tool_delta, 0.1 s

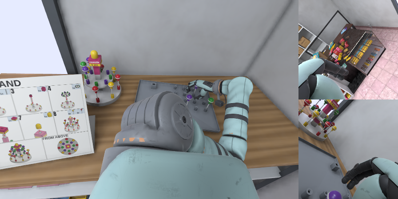R 242 449 522, -24 94 25, -65 -35 68, 34, tips 13 16 104, 20 63 105, 6 63 105. L -405 107 -339, -1 100 0, 100 1 -9, 81, tips 13 10 103, 18 -89 104, 3 -90 105. Base. Head -85 44. Camera 563, 6 69 72, 100 -9 0

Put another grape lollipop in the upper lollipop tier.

R500499502500500500499t500499500i500500500 L500500500500500500500 B500500500
